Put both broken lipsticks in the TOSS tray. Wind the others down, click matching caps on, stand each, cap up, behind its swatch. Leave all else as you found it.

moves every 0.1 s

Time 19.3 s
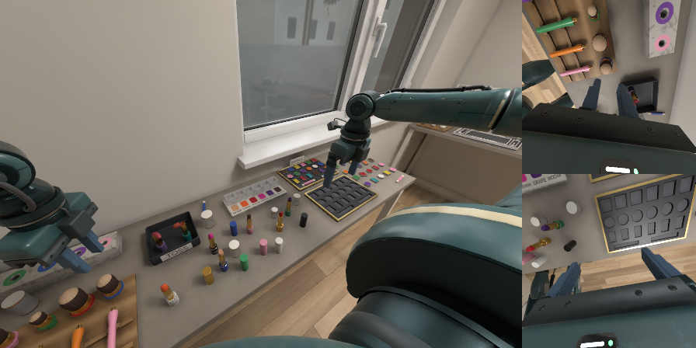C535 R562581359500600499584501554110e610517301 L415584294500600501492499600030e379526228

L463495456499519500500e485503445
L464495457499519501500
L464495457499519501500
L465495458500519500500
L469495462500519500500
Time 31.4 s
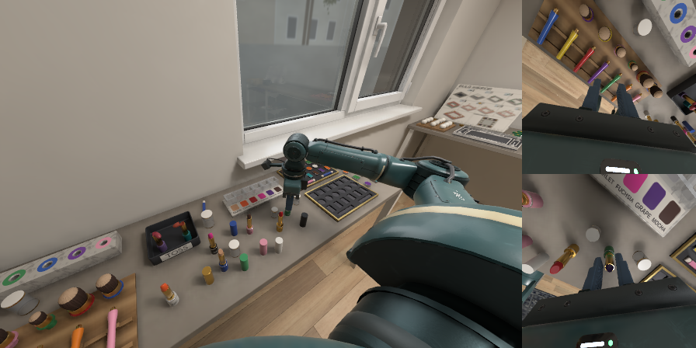C535 R525607356500600500508500600024e593557325 L389580262500600500544500590030e374532189

R500500500500445500500
R500500501500444499500
R500500500500444499500
R500501500500451500500
R500501500500472500500
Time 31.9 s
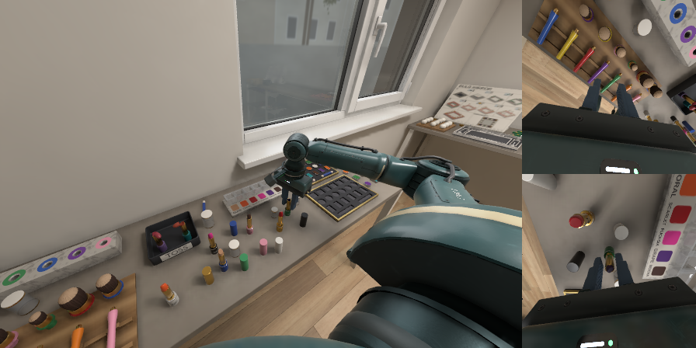C535 R525607356500600500424500565024e593557325 L389579262500600500544500590030e374532189

R500500500500491500500
hold
R500500500500500500477
hold
hold
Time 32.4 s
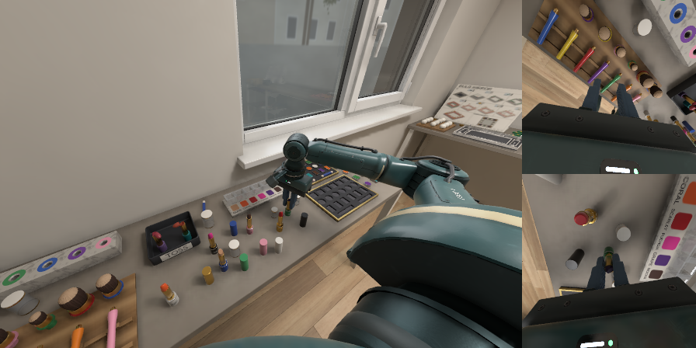C535 R525607356500600500422500562014e593557325 L389579262500600500544500590030e374532189

hold
R500501500500502500500
R500504500500507500500
R500507500500516500500
R500508500500533500500
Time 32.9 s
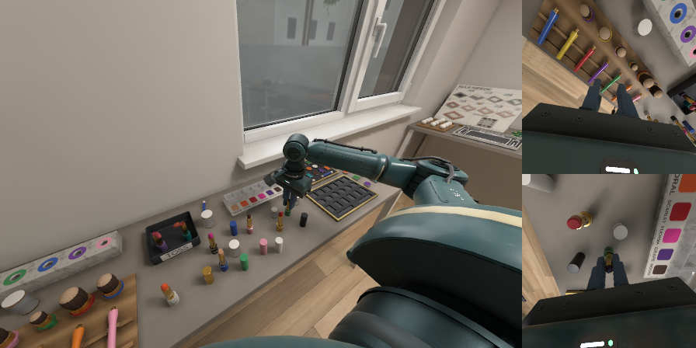C535 R525607356500600500434500575014e593557325 L389580262500600500544500590030e374532189

R500508500500548500500
R500508500500554501500
R500508500500554501500
R500508500500554501500e501500499
R500508500500554501500e501500499
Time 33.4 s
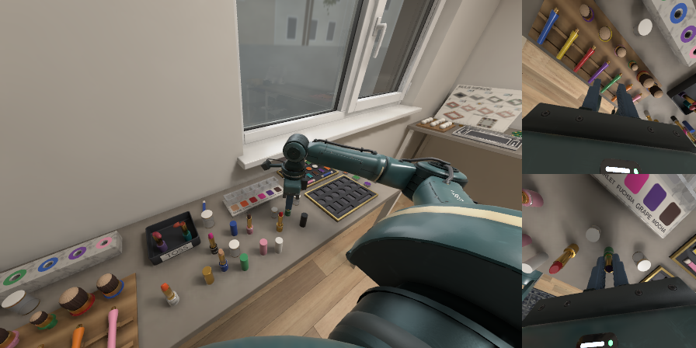C535 R525607356500600500526500596014e593558325 L389580262500600500544500590030e374532189

R500508500500555501500e501501499
R500508500499555501500
R500508500499554500500
R500508499500554500500
R501508499500555501500
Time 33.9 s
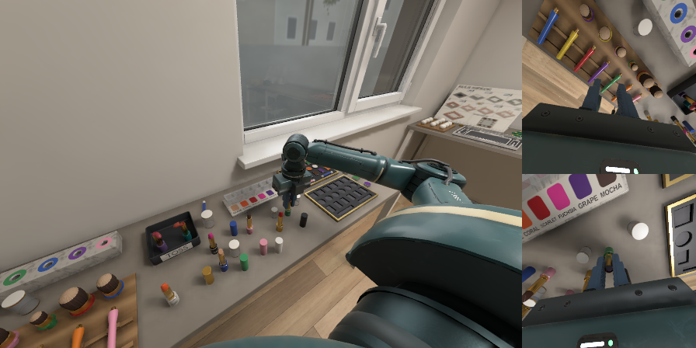C535 R525607356500600501596500529014e593558325 L389580262500600500544500590030e374532189

R500508499499555501500
R500508499499555500500
R500508499499554500500
R500508499499554501500
R500508499500555501500
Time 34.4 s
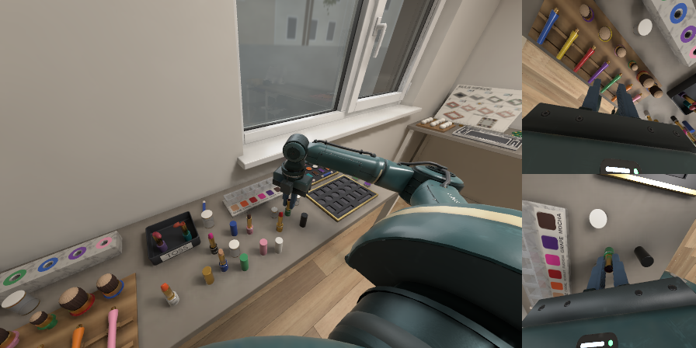C535 R525607356500600500576500435014e592560325 L389580262500600500544500590030e374532189

R500508499500555501500e501500499
R500508499499554501500
R499507500499554501500
R499507499500548501500
R499507499500529501500
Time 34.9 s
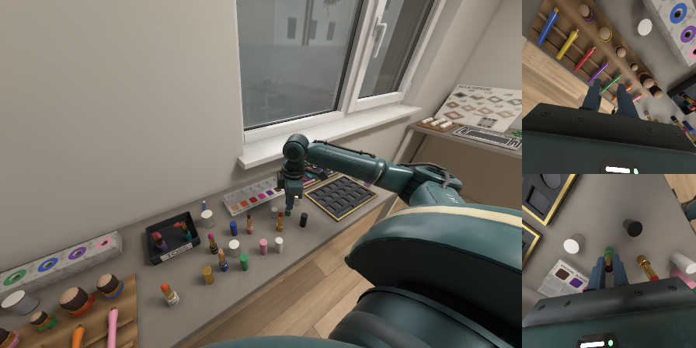C535 R525608356501600500499500400014e592561324 L389580262500600500544500590030e374532189

hold
hold
R499504500
R499502500
R499501500
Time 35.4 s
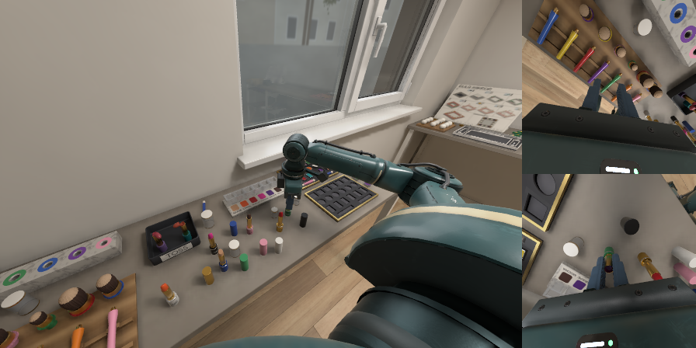C535 R525607356501600500490500400014e592561324 L389580262500600500544500590030e374532189

R499500500500500501512
hold
hold
R500499500
hold
